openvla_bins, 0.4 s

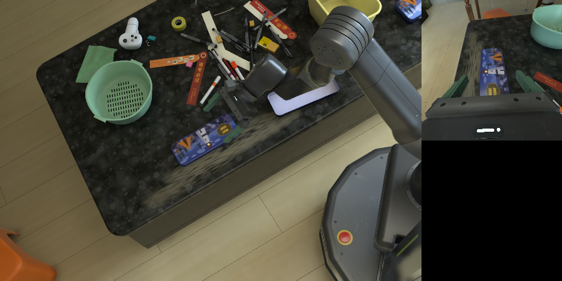R 21 -51 1499, -61 63 48, -48 -78 41, 110. Camera 1846, -15 -38 -91

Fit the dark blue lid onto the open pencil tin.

105 153 148 128 128 128 255
